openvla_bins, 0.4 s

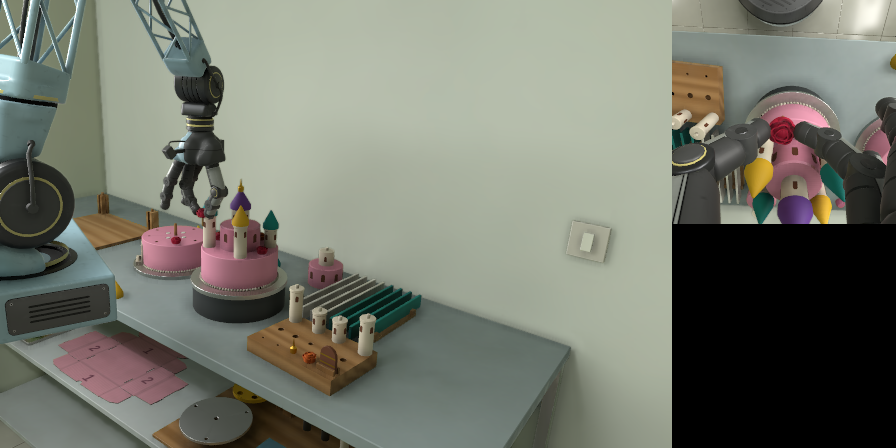R -311 -39 1277, -5 96 28, -81 -21 56, 21, tips 0 -25 176, 30 95 176, 0 19 177, -30 95 176. Base. Camera 658, 6 -95 -29

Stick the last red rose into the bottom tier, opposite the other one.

83 120 180 132 72 110 10 128 128 128 128 128 128 128 128 128 128 128 128 128 128 128
